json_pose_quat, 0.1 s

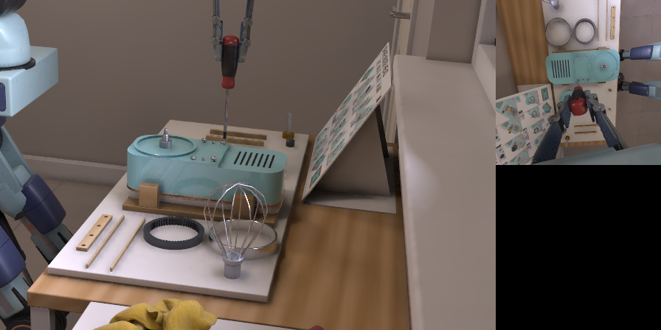R 504 -29 1031, -1 1 -100, -99 -16 1, 31. Base. Camera 685 -1514 1366, -8 93 -35, 99 11 6
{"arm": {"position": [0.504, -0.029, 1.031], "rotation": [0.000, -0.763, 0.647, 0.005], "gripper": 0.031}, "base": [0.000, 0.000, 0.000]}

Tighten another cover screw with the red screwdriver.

{"arm": {"position": [0.502, -0.030, 1.026], "rotation": [0.000, -0.762, 0.647, 0.005], "gripper": 0.022}}
